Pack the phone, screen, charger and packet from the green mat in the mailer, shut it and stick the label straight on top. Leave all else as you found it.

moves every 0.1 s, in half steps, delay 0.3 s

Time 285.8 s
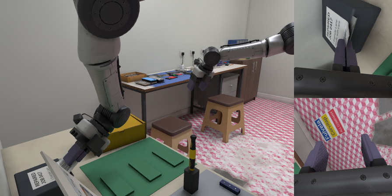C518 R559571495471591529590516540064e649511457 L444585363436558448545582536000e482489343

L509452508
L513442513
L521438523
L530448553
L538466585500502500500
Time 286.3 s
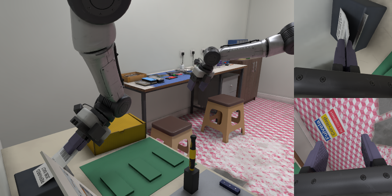C518 R559571495471591529590516540064e649511457 L446575364436558449545582536000e479484340

L536486612500504500500
L533500625500504500500e513542585
L531506628499504502500
L530506630499504502500
L533508629500504500500
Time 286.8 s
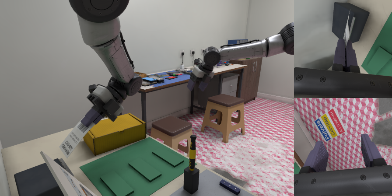C518 R559571495471591529590516540064e649511457 L454565384436558450546582535000e478482344

L531508628500504500500
L530508622500506500500
L527506611
L520504583
L512502555502502501500
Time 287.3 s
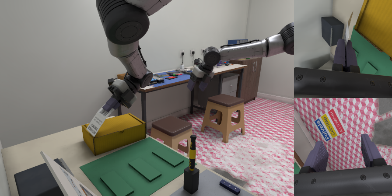C518 R559571495471591529590516540064e649511457 L462567417434557452546582533000e486493370

L504502527
L502502508500502500500
hold
hold
hold
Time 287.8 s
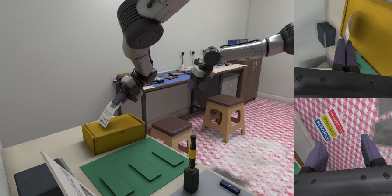C518 R559571495471591529590516540064e649511457 L466568434433557453547582533000e495497386

hold
L501512498500502500500
L504526498500504500500
L512534500
L518534509
L518536512
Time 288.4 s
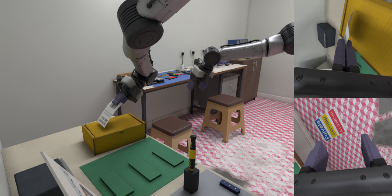C518 R559571495471591529590516540064e649511457 L466569433432557454547582532000e495498387

L517536511
L513536509
L510534507
L507528504
L503520502500500500510
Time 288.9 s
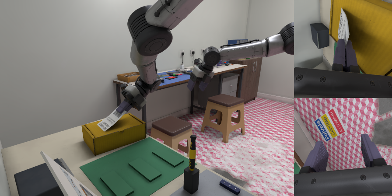C518 R559571495471591529590516540064e649511457 L470578435432557454548582531000e502503391

L500510500500500500509
L500502500
hold
hold
hold
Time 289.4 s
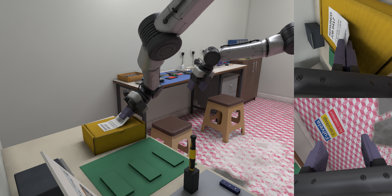C518 R559571495471591529590516540064e649511457 L472585436432557454548582531000e508506394

hold
hold
L508496505
L517494511
L524492518
